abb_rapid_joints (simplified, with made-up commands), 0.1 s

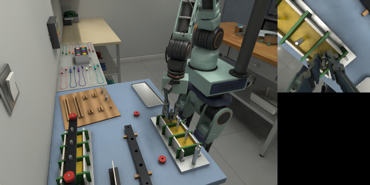R joints -26 19 12 134 -8 26 -15, 299 208 89, 1 1 -100, 87 -49 0, 17. Torso joints 440. Base. Camera 615 760 586, -25 -81 -53, -96 30 1
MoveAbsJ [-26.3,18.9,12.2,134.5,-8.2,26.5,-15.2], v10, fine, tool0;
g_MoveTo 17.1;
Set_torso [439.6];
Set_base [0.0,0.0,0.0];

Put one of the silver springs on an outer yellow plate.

MoveAbsJ [-26.3,19.0,12.2,134.5,-8.3,26.4,-15.1], v10, fine, tool0;
g_MoveTo 30.3;
Set_base [0.0,0.1,0.0];
